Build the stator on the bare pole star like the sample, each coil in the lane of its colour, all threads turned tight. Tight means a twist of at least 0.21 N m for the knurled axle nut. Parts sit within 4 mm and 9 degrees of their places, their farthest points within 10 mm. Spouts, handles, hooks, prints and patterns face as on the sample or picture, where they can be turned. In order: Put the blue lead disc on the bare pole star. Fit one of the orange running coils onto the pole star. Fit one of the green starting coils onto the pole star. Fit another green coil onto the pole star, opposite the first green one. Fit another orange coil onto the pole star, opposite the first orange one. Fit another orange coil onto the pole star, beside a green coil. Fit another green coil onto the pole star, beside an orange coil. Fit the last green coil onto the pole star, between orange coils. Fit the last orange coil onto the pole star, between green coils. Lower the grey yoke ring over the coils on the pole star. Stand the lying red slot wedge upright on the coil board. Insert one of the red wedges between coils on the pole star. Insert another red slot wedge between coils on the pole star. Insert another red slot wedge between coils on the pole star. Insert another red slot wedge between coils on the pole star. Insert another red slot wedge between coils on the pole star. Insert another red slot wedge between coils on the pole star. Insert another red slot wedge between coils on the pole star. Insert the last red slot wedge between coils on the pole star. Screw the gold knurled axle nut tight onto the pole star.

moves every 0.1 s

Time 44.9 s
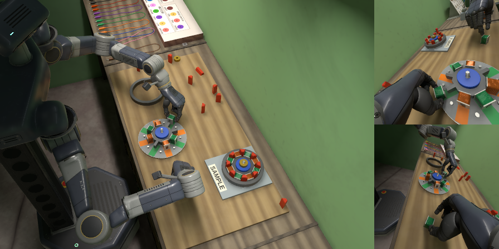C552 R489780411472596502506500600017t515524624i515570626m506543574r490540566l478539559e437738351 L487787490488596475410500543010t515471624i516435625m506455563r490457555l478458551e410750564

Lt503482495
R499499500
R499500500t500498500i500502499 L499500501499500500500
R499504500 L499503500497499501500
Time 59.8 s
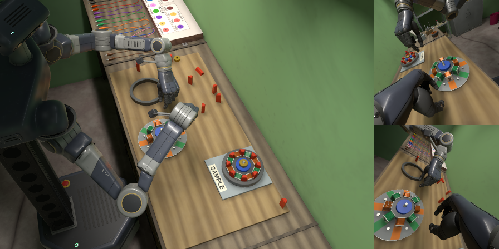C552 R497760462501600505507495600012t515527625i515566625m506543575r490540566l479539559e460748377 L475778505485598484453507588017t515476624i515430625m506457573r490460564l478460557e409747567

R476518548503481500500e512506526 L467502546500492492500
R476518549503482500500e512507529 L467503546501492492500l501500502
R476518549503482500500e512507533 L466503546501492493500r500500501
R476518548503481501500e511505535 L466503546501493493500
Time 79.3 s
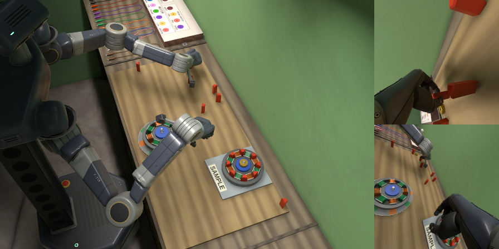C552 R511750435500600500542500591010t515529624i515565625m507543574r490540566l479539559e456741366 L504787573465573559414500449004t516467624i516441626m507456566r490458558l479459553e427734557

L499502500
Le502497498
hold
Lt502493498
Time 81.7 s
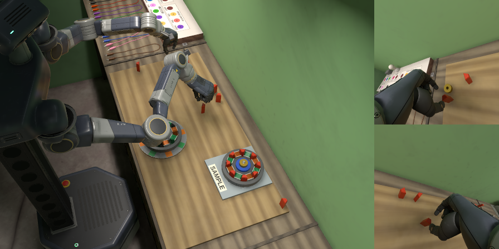C552 R520775506500600500599500483012t515527624i515566625m507543574r490540566l479539559e474736434 L482775587500600500437500422020t515477625i515429626m506457574r490460566l478461560e390742579

hold
R500500498
hold
L499499499500500500500
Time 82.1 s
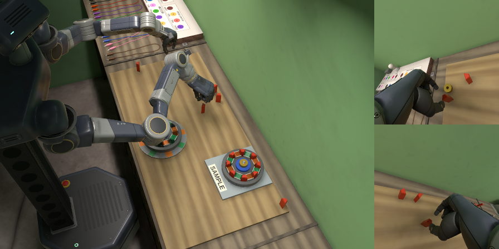C552 R520775506500600500599500483012t515527624i515566625m507543574r490540566l479539559e474736435 L483775586500600500437500422020t515477625i515429626m506457574r490460566l478461560e389743579

L499499499
hold
R499499497 L500500498
hold
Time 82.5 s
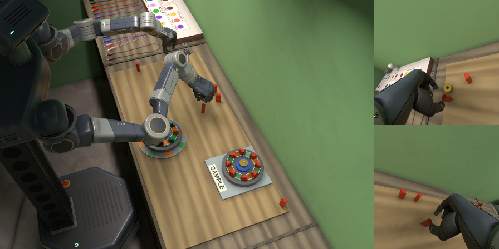C552 R520775506500600500599500483012t515527624i515566625m507543574r490540566l479539559e474736435 L483776586500600499437500422020t515477625i515429626m506457574r490460566l479461560e389743579

hold
hold
R499503499
R499508499
R500513498501501500500
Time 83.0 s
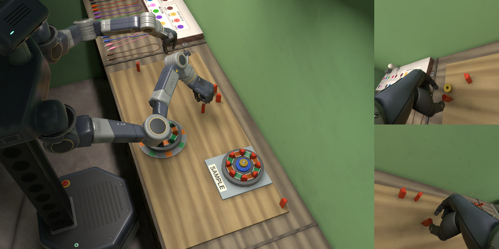C552 R520777506500600500599500483012t515527624i515566625m507543574r490540566l479539559e474737435 L483776586500600499437500422020t515477625i515429626m506457574r490460566l478461560e389743579

R500516498
R500514498
R499509498
R499504498
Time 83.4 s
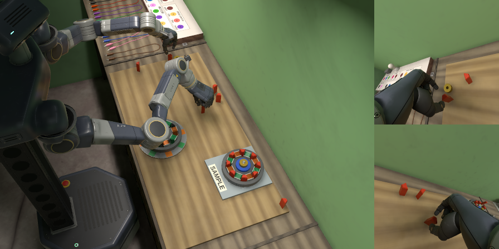C552 R520783506500600500598500482012t515527624i515566625m507543574r490540566l479539559e473740434 L483776586500600499437500422020t515477625i515429626m506457574r490460566l479461560e390743579

hold
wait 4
R500499499
hold
hold
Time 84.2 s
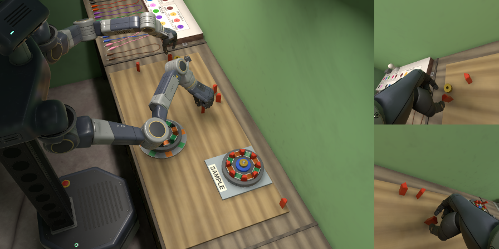C552 R520784506500600500598500482012t515527624i515566625m507543574r490540566l479539559e473740434 L483776586500600499437500422020t515477625i515429626m506457574r490460566l479461560e389743579

hold
R499500498t500505500i500496500
R499500498499499500500
R499500498i500496500
Rt500504500i500496500
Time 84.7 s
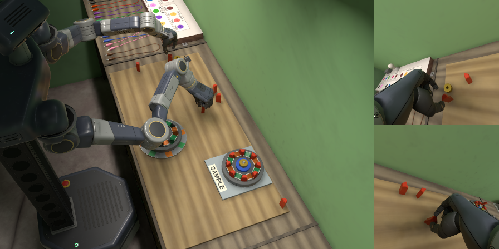C552 R520784506500600499599500483005t515532624i515562625m507543574r490540566l479539559e473740434 L483776586500600499437500422020t515477625i515429626m506457574r490460566l479461560e389743579

Rt500504500i500496500
Ri501496500
Rt500501500i500498500
Rt500506498i501494498m500500499r500500499l500500499
Rt501511496i502489496m500500497r500500497l500500497
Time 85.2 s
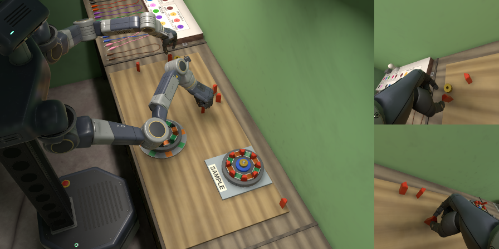C552 R520784505500600499599500483002t515534624i516559626m507543574r490540565l479539559e473740434 L483776586500600499437500422020t515477625i515429626m506457574r490460566l478461560e389743579

R499499499t501512496i502488496
R499495499t501513496i502488496m500500497r500500497l501500497
R497490497500499499500m500500497r500500497l501501498
R489481488500492499500m500500497l501501498
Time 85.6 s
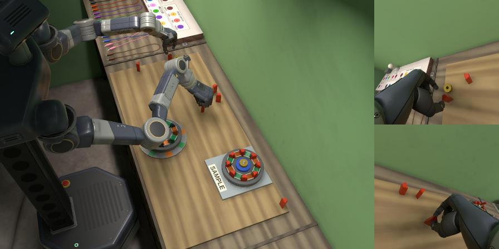C552 R520783505500600499599500483001t515535624i516559625m507543571r490540562l479539556e473740434 L483776586500600499437500422020t515477625i515429626m506457574r490460566l478461560e389743579

R481473477501482500500m500500497r500500497l500500498e508500461
R473472467501472501500e506502444
R468476462500465501500m500500497r500501497l500500498e500505437
R467481462499462500500e493507437
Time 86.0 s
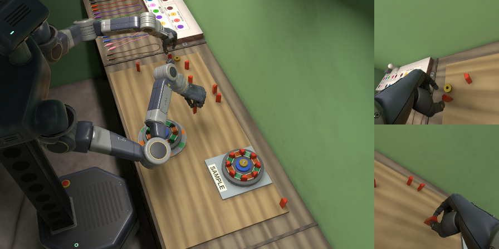C552 R511772495500600500599500516001t515535624i516559625m507543567r490540559l479540554e475741411 L483776586500600499437500422020t515477625i515429626m506457574r490460566l479461560e389743579

R468484464500461500500m500500497l500501498e487507440 L499499499
R468488464500461501500t502512497m500501498r499501499
R468492464500461501500
R467495463500460501500
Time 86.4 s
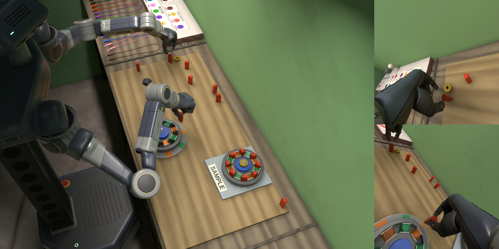C552 R497766479501600500574500568001t515535624i516559625m507544564r490542557l479541552e467745386 L482776586500600499437500422020t515477625i515429626m506457574r490460566l479461560e390743579

R466498462500460501500t502512496m500501499r500501499l500501499
R464502460500462501500e468509464
R464507460500465501500
R473511470500475501500
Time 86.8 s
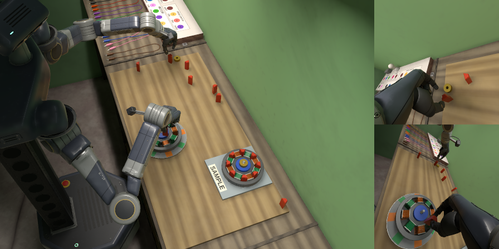C552 R480767459501600500518500598002t516535624i516559625m507545563r490543556l478542551e453750369 L483775586500600499437500422020t515477625i515429626m506457574r490460566l479461560e390743579

R484514482500486501500
R493509492500493501500
R498503498
hold
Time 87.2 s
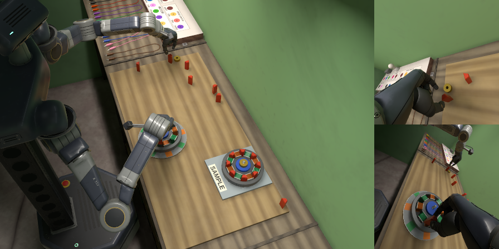C552 R476770455500600500505500600002t516535624i516559625m507545563r490543556l478542551e447754367 L483776586500600499437500422020t515477625i515429626m506457574r490460566l479461560e390743579

hold
R500501500500502500500 L499502499t500495500i500505500
R501502500501503500500 L499507499t501494499i501506499r500500499
R501503500 L499513500t500496500i500504500
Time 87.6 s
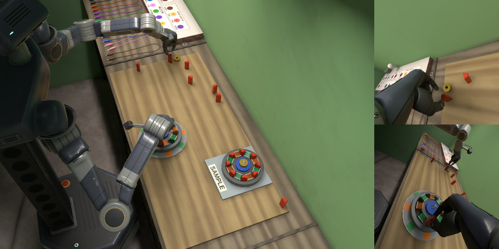C552 R476771455500600500506500600002t516535624i516559625m507545563r490543556l478542551e446754367 L483776586500600499437500422016t515475625i515431626m506457574r490460566l479461560e389744579

R500504500500501499500 L499516500t500499500i500501500
R499506500 L499513500
R499508500 L499509499501501500500
R499512500
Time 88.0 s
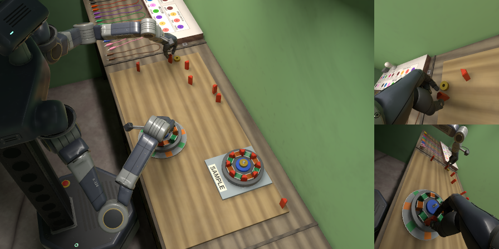C552 R477774455501600500508499600002t516535624i516559625m507545563r490543556l478542551e445756367 L483783586500600500436500423013t515473625i515434626m506457574r490460566l479461560e388747578

R499514499 L499501500500500500500
R499514499 L499499500
R499512500e495504499
R499509500 Le501496502
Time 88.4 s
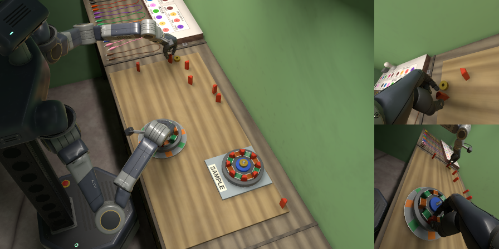C552 R477780455501600501508499600002t516535624i516559625m507545563r490543556l478542551e442759367 L482783586500600500436500423013t515473624i515434626m506457574r490460566l479461560e388747578

R500505499
hold
hold
hold
hold
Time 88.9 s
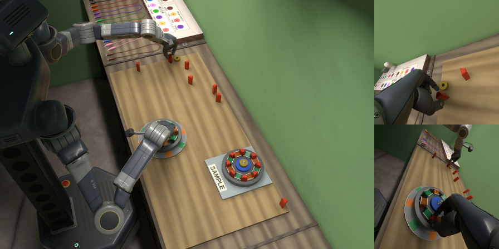C552 R477781455501600501508499600002t516535624i516559625m507545563r490543556l478542551e441759367 L482783586500600500436500423013t515473624i515434626m506457574r490460566l479461560e388746578

Rt502509497i501491497 L500500500t500496500i500505500
Rt500503499i500497499 L501501500t500495500i500506500
Rt500499500i500501500 L500501499t500495500i501507500
Rt500498500i500502500 Lt500495500i501507500
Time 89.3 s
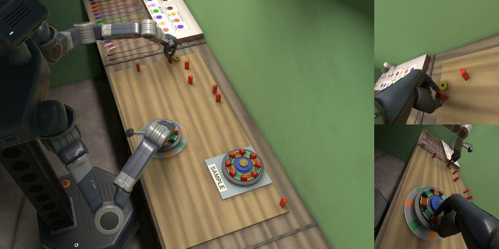C552 R477781455501600501508499600004t515533624i516559625m507545563r490543556l478542551e441759367 L483784586500600500436500423005t515468625i516440626m506457574r490460566l479461560e389746578

R499499500t500497500i500504500 Lt500495500i501506500
R499496500t500497500i500505500 Lt500499499i500503499
R501489501t500496500i499506500m500498503r500500503l500499504 Lt501494498i501507497m500500499l500500499
R506482502m500499503r500499504l500499503 Lt501489496i502512495m500500497r500500497l500500497
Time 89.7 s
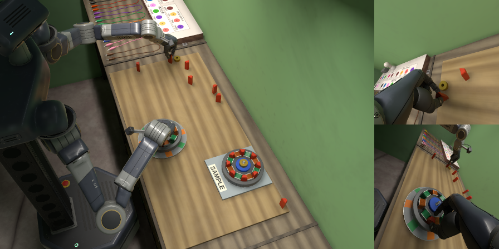C552 R478778455501600501508499600010t515529624i516565625m507544565r490542558l478541553e443758367 L483784586500600500436500423003t515467624i516442626m506456574r490460565l478461559e389746578

R522481509500501498500m499499508r500498507l501498505 Lt501486495i502513495l501500497
R538484516500501496500m500498505r500499504l500500503 Lm500500497r500500497
R547490520499501494500m500500506r500500504l500501503e534480519 L500495500t501487496m500500497r500500497l501499498
R550494521499502493500r500500502l500500502e531481521 L500489498500501500500m500500497l501500498
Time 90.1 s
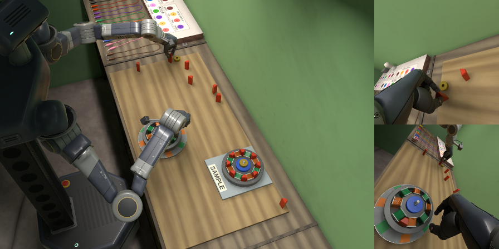C552 R492773461506600500509500600011t515528624i515567625m507542571r490541563l478540556e456751373 L483783586500600500437500423002t515466624i516443625m506456570r490460562l479460556e389746578

R550496521499503492500m499501503r500500502e527484523 L498480485500506500500m500500497r500500497l500500498
R549496521499503491500r500500502e525485524 L497474470500513500500m500500497r500500497l500500498
R549495521499502490500r500500502l501500501e523485526 L496479456500524500500
R550496521499502491500m500500501r500499501e521485528 L496487446500533500500m500500497r500499498l500499498
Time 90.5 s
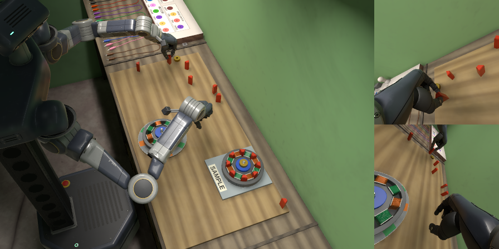C552 R518771473519598497513500599012t515528624i515567625m506543573r490541566l479540558e467743384 L482774571500600500418500443002t515467624i516443625m507456566r490460558l479460553e388743580

R550497521499502491500l500500501e519485530 L497492445500537500500
R550497521499503491500l500499501e517485532 L497494447500538500500
R550496520499503492500e516484536 L497494450499538500500t502487496m500499498r499499499l500499499
R547496519499502493500e513484537 L497495452499538500500
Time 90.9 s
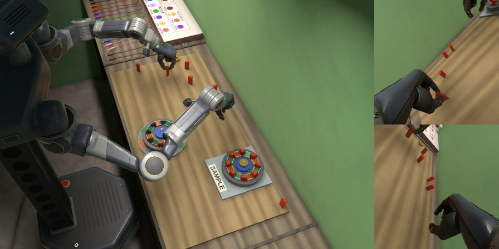C552 R538769481528596495516501599012t515528624i515567625m506543574r490540566l478539559e475736399 L481772550500600501400500490003t515467624i516443625m507456564r490459557l478459552e387743580

R536497514499501494500 L497495453499539500500
R523498509 L497495453499539500500r500498499l500500499
R511499503500500498500 L497495454499538500500
R503500500 L497496453500538500500
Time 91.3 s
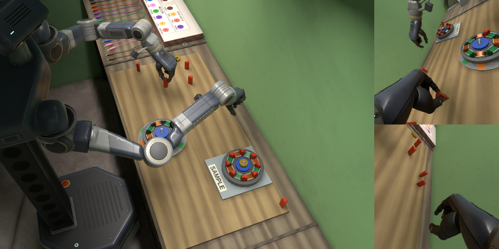C552 R550768486533594494517501599012t515528624i515567625m506543574r490540566l478539559e478732409 L480769527500600501416499554003t515467624i516443625m507455563r490457556l478458551e393742578

L497497453500538500500e530495489
L497497452499538500500e533494486
L497497450499538500500e537494481
L497498447500538500500e541495474
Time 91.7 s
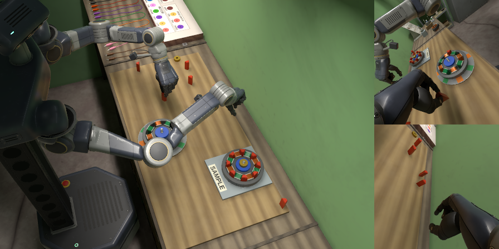C552 R550769486533594494517501599012t515528624i515567625m506543574r490540566l478539559e478732409 L479768508500600500454500589003t515467624i516443625m507455563r490457556l478458551e408739572

L497498444500537500500e543493468
L496499444499533500500e540493465
L496505458500523499500e528496472
L497509476500513499500
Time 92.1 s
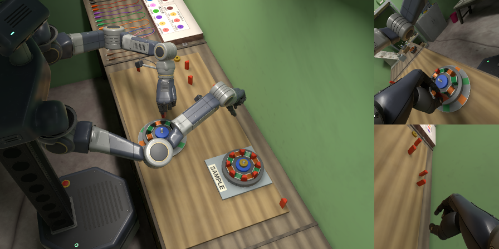C552 R551769486533594494517500598012t515528624i515567625m506543574r490540566l478539559e478732409 L478770484500600501502499600003t515467624i516443625m507455563r490457556l478458551e424737559

L498506491
hold
hold
hold
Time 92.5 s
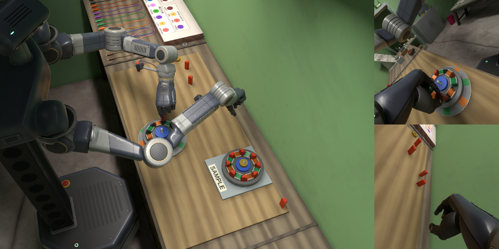C552 R550769486533594494517500599012t515528624i515567625m506543574r490540566l478539559e478732409 L478771483500600500504500600003t515467624i516443625m507455563r490457556l478458551e426737557

L499499500500500500500
hold
hold
R498499501
L499500500
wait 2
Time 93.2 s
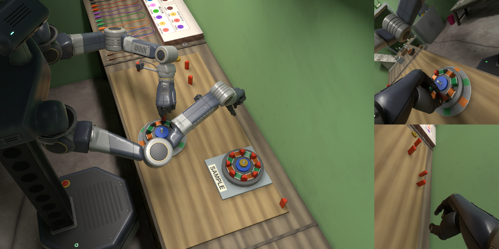C552 R550769486533594494517500598012t515528624i515567625m506543574r490540566l478539559e478732409 L478771483500600500505500600003t515467624i516443625m507455563r490457556l478458551e426737557

hold
L498500500500498499500
L497501500500497499500
L498502500500498499500
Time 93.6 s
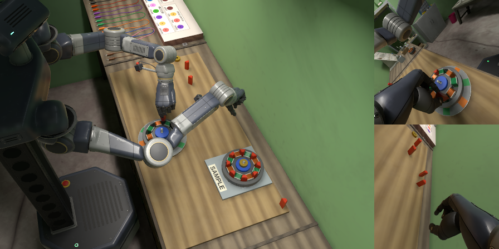C552 R550769486533594494517500599012t515528624i515567625m506543574r490540566l478539559e478732409 L478771483501600500502500600003t515467624i516443625m507455563r490457556l478458551e425738558

L498504499
L499506500
L499508500
L499511500
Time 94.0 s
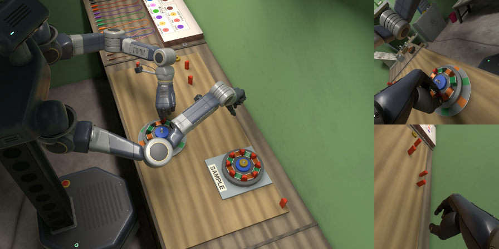C552 R550769486533594494517500599012t515528624i515567625m506543574r490540566l478539559e478732409 L478775483501600500502500600003t515467624i516443625m507455563r490457556l478458551e424739557

L499514500
L499514500
L499512500
L498509500
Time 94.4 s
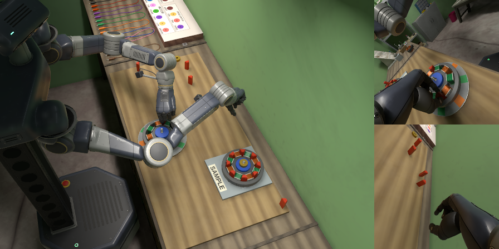C552 R550769486533594494517500599012t515528624i515567625m506543574r490540566l478539559e478732409 L478781483501600500502500600003t515467624i516443625m507455563r490457556l478458551e423743557

L498505500
L499502500
hold
hold
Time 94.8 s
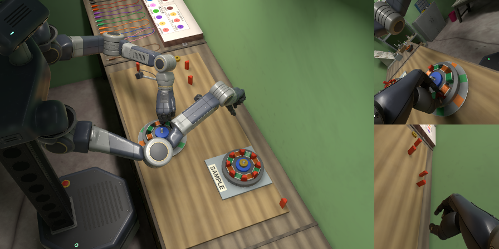C552 R550768486533594494517500599012t515528624i515567625m506543574r490540566l478539559e478732409 L478782483501600500502500600003t515467624i516443625m507455563r490457556l478458551e422744557

R496501510 L499499500t501491497i501508497
R493503518 Lt500497499i500502499
R493502514 L499499500t500501500i500499500
Lt500502500i500498500
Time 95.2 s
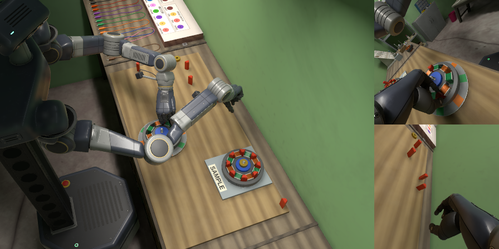C552 R549770491533594494517501598012t515528624i515567625m506543574r490540566l478539559e478732412 L478782483501600500502500600005t515468624i516442625m507455563r490457556l478458551e423744557

L499498499t500503500i499497500
L499495499t500504500i499495500m500500501
L500488501t500505500i499492500m500499503r500500503l500501501
L501482507t500502500m500501507r500501504l501502505e502489505
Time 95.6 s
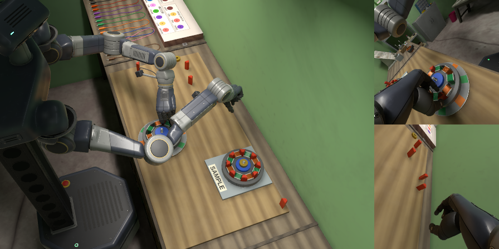C552 R548770491533594494517500598012t515528624i515567625m506543574r490540566l478539559e478732412 L478778484501600500502500600013t515473624i515435625m507455565r490457558l478459551e423743557

L505483525500497498500i500497500m500501504r500502507l501501504e494490513
L510488544500494496500m500501506r500501504l501502504e485496519
L513494553500492495500m500501504r500500503l500501505e481499520
R497501504 L514499555500491495500r500500502e480501519
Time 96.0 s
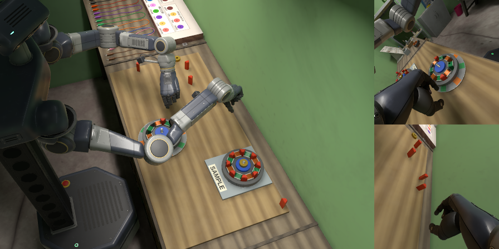C552 R548769491533594494517500598012t515528624i515567625m506543574r490540566l478539559e478732412 L483774503507600501492500600013t515473624i515433625m507457572r490458563l478461558e417740565

R491504524 L514500555500490494500m499500502r500500502e480501517
R483509546 L513500554501489494500m499500502e480501515
R479510556 L513501555502489493500r500501501e482500513
R479510554 L514501555502489493500r500501501l501500500
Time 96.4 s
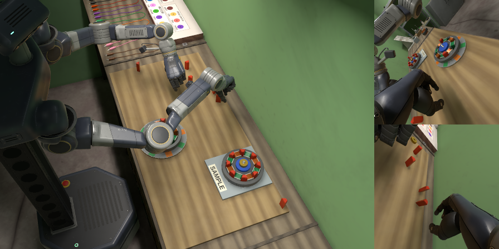C552 R541774511533594493517501599012t515528624i515567625m506543574r490540566l478539559e477732424 L490774528517599504475500597013t515473624i515433625m506457574r490459565l478461559e408740572

R484507541 L514500554502489493500
R489504526 L514501553503489493500r500500501
R494501511 L514501552503489494500r500500501e492497506
R498500502 L514501552503490494500e495494505
